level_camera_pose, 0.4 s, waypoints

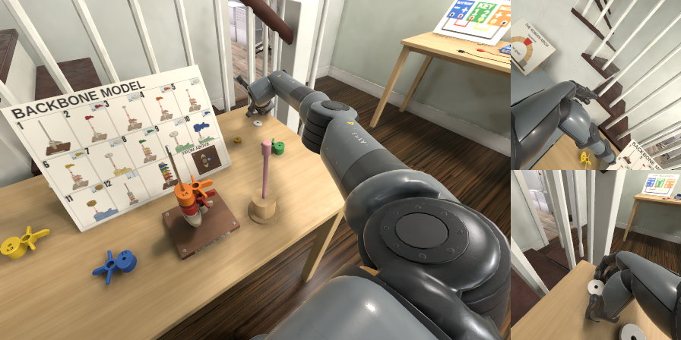R -5 490 822, -43 85 31, 68 7 73, 16, tips 17 23 108, 26 68 109, 6 44 68, -13 41 61. L -564 69 -18, 22 28 93, 97 -10 -21, 96, tips 17 13 122, 29 -106 123, 6 -107 125, -18 -107 121. Base. Head -36 45. Camera 1251, 0 71 70, 100 0 0
R499623455457585531568507573016t500500500i500500500m500500500r500500500 L359517245522528593597490479096t500500500i500500500m500500500r500500500 B500500500 E500500

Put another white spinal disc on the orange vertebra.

R499616455456584531567508574013t501501500i500496499m500500497r500501498 L359517246 E499495
